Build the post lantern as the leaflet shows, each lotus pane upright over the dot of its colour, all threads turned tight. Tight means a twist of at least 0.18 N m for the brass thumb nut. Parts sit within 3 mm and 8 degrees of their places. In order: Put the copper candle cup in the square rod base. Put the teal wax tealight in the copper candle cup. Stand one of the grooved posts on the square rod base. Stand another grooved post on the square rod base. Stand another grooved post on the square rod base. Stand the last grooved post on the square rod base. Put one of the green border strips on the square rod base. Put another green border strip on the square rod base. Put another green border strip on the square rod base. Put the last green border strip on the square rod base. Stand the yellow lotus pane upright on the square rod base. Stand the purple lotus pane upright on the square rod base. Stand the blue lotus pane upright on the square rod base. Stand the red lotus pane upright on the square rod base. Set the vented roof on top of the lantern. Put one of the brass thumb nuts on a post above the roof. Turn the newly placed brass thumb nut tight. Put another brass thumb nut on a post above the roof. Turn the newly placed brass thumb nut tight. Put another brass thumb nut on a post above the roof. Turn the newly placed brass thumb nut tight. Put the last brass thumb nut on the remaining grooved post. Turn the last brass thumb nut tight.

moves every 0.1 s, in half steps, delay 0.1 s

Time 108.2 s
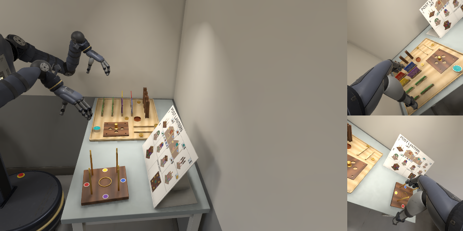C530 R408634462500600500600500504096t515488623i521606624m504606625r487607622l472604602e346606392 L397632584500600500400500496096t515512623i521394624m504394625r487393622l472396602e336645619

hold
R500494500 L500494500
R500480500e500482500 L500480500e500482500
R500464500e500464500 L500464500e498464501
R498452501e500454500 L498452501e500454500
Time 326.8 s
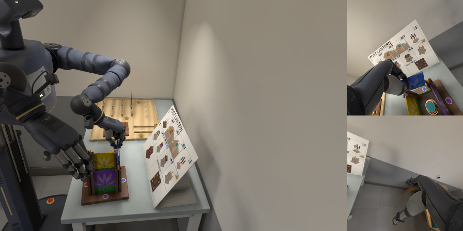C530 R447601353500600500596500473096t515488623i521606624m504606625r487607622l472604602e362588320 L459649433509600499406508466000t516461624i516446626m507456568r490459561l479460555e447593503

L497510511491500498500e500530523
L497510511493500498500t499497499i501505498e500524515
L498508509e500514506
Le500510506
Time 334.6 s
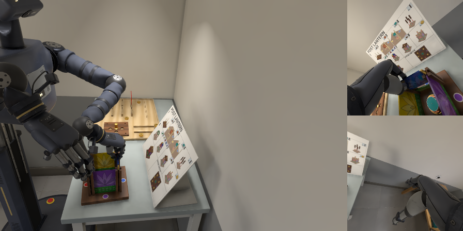C530 R447601353500600500596500473096t515488623i521606624m504606625r487607622l472604602e361587320 L458668436503598519408510462000t516462624i517446626m507456567r490458560l478460554e443611497

L501508496522500505500e493474458
L501506496520500505500e492480463
L501506498516500504500
L502504499509500502500e495492483
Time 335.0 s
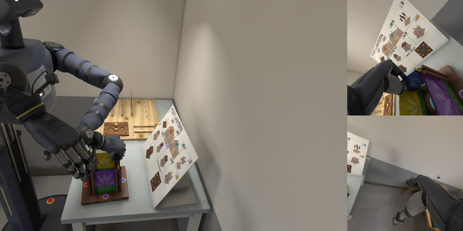C530 R447601353500600500596500473096t515488623i521606624m504606625r487607622l472604602e361587320 L458669436498594535408512463000t516462624i517446626m507456567r490458560l478460554e442608488

hold
hold
L500500500500500500500
L500500500
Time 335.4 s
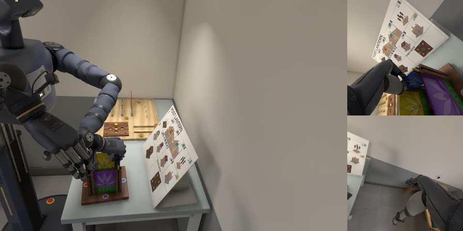C530 R447601353500600500596500473096t515488623i521606624m504606625r487607622l472604602e361587320 L458670436498592539408513464000t516462625i517446626m507456567r490458560l478460554e441607486

hold
hold
L500508500
L498516501e496518501
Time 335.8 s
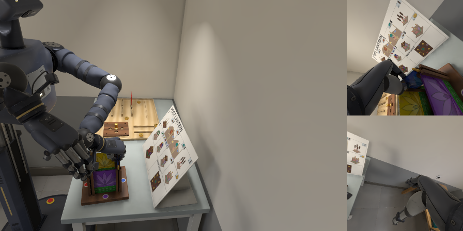C530 R447601353500600500596500473096t515488623i521606624m504606625r487607622l472604602e361587320 L458670436497592539408513464000t516462625i517446626m507456567r490458560l478460554e441607485

L498516501e495524503
L501514502i500503499
Lt500499500i500501500
L500502500t500501500i500499500
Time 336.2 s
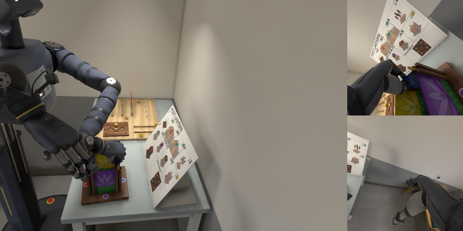C530 R447601353500600500596500473096t515488623i521606624m504606625r487607622l472604602e361587320 L458673436497592539408513464000t516462625i517446626m507456567r490458560l478460554e440610486

Lt500502500i500498500
Lt500504500i500497500
Lt500505500i499495500
Lt500505500i499493500m500500503r500500502l500500502
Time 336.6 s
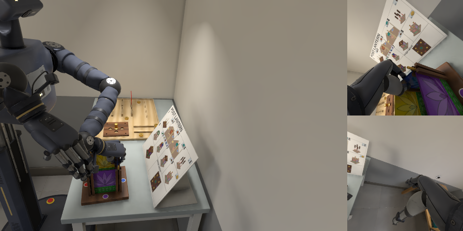C530 R447601353500600500596500473096t515488623i521606624m504606625r487607622l472604602e361587320 L458673436497592539408513464000t515465625i517444626m507456567r490458560l478460554e440611486

Lm500500502r500502503l500500503
Lm500500502r500501504
Lm500500502r500501503
Lr500500502l500500501
Lm500500502r500500502l500500501
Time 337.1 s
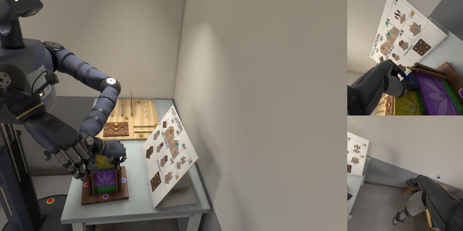C530 R447601353500600500596500473096t515488623i521606624m504606625r487607622l472604602e361587320 L458673436497592539408513464007t515469625i516437626m507456571r490460564l478460557e440611486

Lm499500502
hold
Lm500500502l500501501
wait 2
L501476502l501500501e506476500
L501450502t499502500i499499499l501500501e512448499
L500436500e513430495
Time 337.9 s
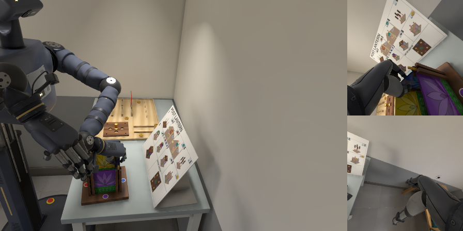C530 R447601353500600500596500473096t515488623i521606624m504606625r487607622l472604602e361587320 L458672436497592539408513464007t515469625i516437626m507456574r490460566l478461559e440609486

L499434502t500502500e511434501
L498444515i500499500e511446518
Re500498500 L499462535498500501500e515458533
L499478568496502501500e523470564
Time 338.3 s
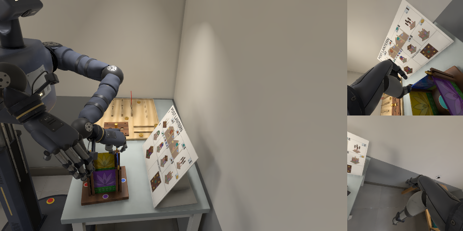C530 R447601353500600500596500473096t515488623i521606624m504606625r487607622l472604602e361586320 L458658437498592539408513464010t515471625i515437625m507456574r490460566l479461560e443595487

L500488595496502501500e526480594
Re500498500 L499494608494502502500e521480606
L498498610494502502500e511456600
L496500611496502499500e502432597
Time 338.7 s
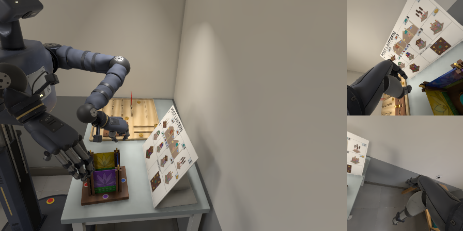C530 R447601353500600500596500473096t515488623i521606624m504606625r487607622l472604602e361588320 L457655455498593536407511465010t515471625i515437625m507456574r490460566l479461560e448590505

L494504611496504499500e494450597
L493504609494504502500e486456605
L495506609494502502500e479454603
L496508611494502502500e470468607
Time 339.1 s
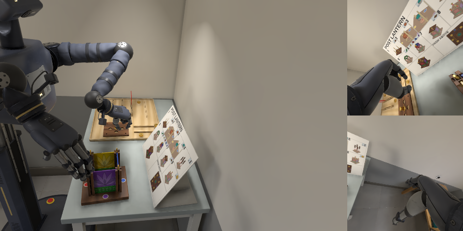C530 R447601353500600500596500473096t515488623i521606624m504606625r487607622l472604602e361587320 L456656479500595531406510468010t515471625i515436625m507456574r490460566l479461560e447578527

L496506611494504502500e459492622
L494508611494504500500
L494508611494502500500
L493508609494504500500e410524639
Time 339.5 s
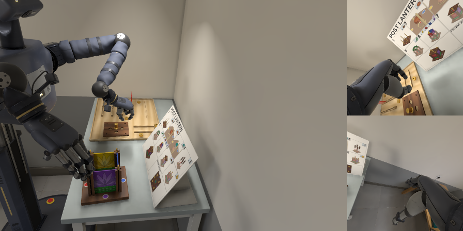C530 R447601353500600500596500473096t515488623i521606624m504606625r487607622l472604602e361587320 L455658503500596526405508469010t515471625i515436625m507456574r490460566l479461560e438574553

L491510608492504500500e385550639
L489510608492502500500e361562633
L489508610494504500500e345560610
L490508612494504500500e335544588
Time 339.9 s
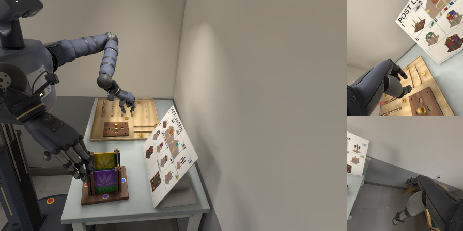C530 R447601353500600500596500473096t515488623i521606624m504606625r487607622l472604602e361587320 L454660526500598521404506471010t515471625i515436625m507456574r490460566l479461560e414583583

L490508612494502500500
L491508610494502500500
L491510610494504500500
L489510610492504500500
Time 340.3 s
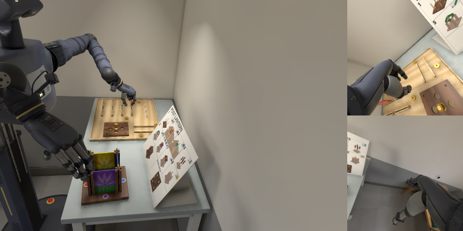C530 R447601353500600500596500473096t515488623i521606624m504606625r487607622l472604602e361587320 L451662550500599516404505473010t515471625i515436625m507456574r490460566l479461560e379590597

L487510611492504500500
L487510609494504500500
L487512609494504500500
L489512608494502502500e446504491
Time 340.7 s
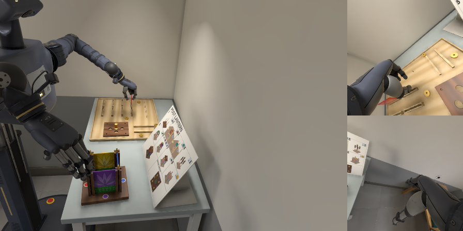C530 R447601353500600500596500473096t515488623i521606624m504606625r487607622l472604602e361587320 L449664574501599510403503476010t515471625i515436625m507456574r490460566l479461560e355593597

L489512608494502502500e465504493
L487514609494504500500e476502494
L487516609494504500500
L486518607496504499500
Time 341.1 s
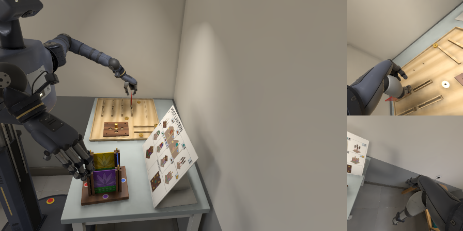C530 R447601353500600500596500473096t515488623i521606624m504606625r487607622l472604602e361587320 L446667597500600505402501479010t515471625i515436625m507456574r490460566l479461560e346594595

L487520602496504501500
L488522590496502501500
L490524573e519510503
L494524547498502501500
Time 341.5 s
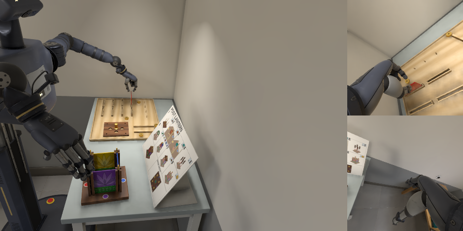C530 R447601353500600500596500473096t515488623i521606624m504606625r487607622l472604602e361587320 L443671619500600501402500481010t515471625i515436625m507456574r490460566l479461560e348592596

L496522526
L499514511
L499504502
hold
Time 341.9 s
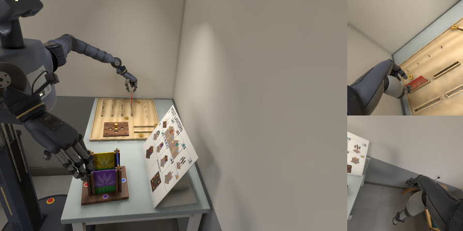C530 R447601353500600500596500473096t515488623i521606624m504606625r487607622l472604602e361587320 L442676626500600500402500481010t515471625i515436625m507456574r490460566l479461560e352594597

hold
hold
hold
L500512500
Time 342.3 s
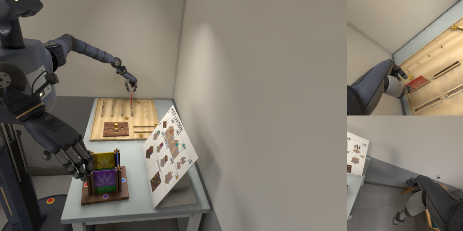C530 R447601353500600500596500473096t515488623i521606624m504606625r487607622l472604602e361587320 L442676626500600500402500481010t515471625i515436625m507456574r490460566l479461560e352594597

L498522501
L498526501
L500524500499498498500t500497500i500502500
L500520500t500494499i500503499m500500499r500500499l500500499
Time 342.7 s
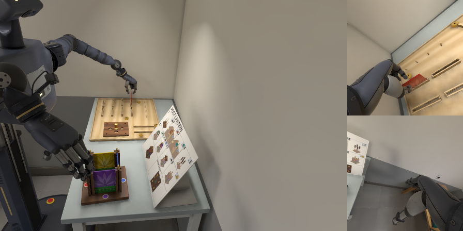C530 R447601353500600500596500473096t515488623i521606624m504606625r487607622l472604602e361587320 L442680626500600500402500481010t515471625i515436625m507456574r490460566l479461560e353594597

L498516501t500497500i500502500m500501500r500501500l500501500
Lt500496499i500502500r500500499l500500499
L500502500t500501500i500500501r500500501l500500501
hold
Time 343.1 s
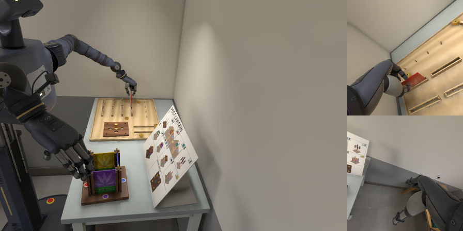C530 R447601353500600500596500473096t515488623i521606624m504606625r487607622l472604602e361587320 L442683626500600500402500481003t515466624i516439625m507457574r490460566l479461559e355594597

Lt500497500i501504500
Li501505500
Lt500496500i501505500
Lt500497500i500505500
Lt500497500i500505500
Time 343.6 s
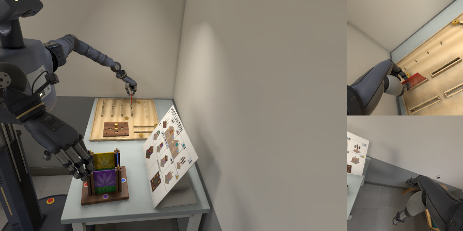C530 R447601353500600500596500473096t515488623i521606624m504606625r487607622l472604602e361587320 L442683626500600500402500481000t515464624i516443626m507457574r490460567l478461560e355594597

Lt499497500i500505499
Lt500499500i501503499r500500499l500500499
Lt500497499i501505498m500500498r500500498l500500498
Lt501496498i501504498m500500497r500500497l501500497
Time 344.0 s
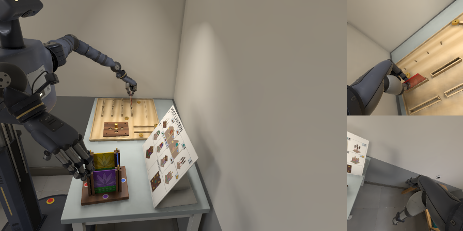C530 R447601353500600500596500473096t515488623i521606624m504606625r487607622l472604602e361587320 L442683626500600500402500481000t515463625i517446626m507457574r490460566l478461560e355594597

Lt500495499i500505499m500500497r500500497
Lt500495499m500500497r500500497l501500497
hold
hold
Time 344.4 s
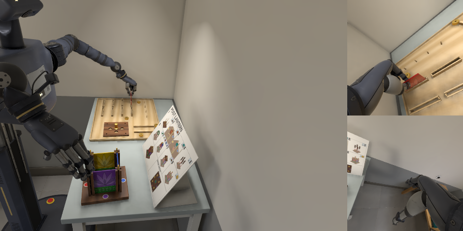C530 R447601353500600500596500473096t515488623i521606624m504606625r487607622l472604602e361587320 L442683626500600500402500481000t515462625i516447626m507457570r490460563l479461556e355594597

L500478500i501505498m500499499r500499499l500499499
L499452498500502500500
L499424490500512500500
L498410478500522500500
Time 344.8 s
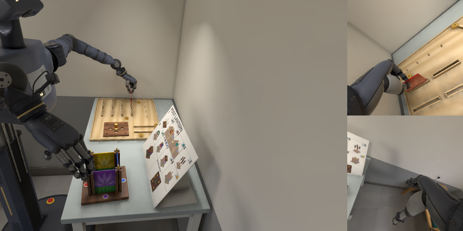C530 R447601354500600500596500473096t515488623i521606624m504606625r487607622l472604602e361587320 L442676626500600500402500482000t515462625i516447626m507456569r490459561l479460555e352594597

L499412455500530500500
L497426433500534500500
L497442418498536501500
L496454412498538501500
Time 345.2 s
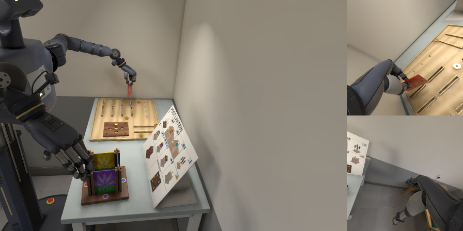C530 R447601353500600500596500473096t515488623i521606624m504606625r487607622l472604602e361587320 L441660617501600500400501502000t515462625i516447626m507456569r490459561l479460555e344594595

L495462410498538501500
L495470410498536501500e493504498
L495476410498538501500e498508499
L495478410498538501500e500506500
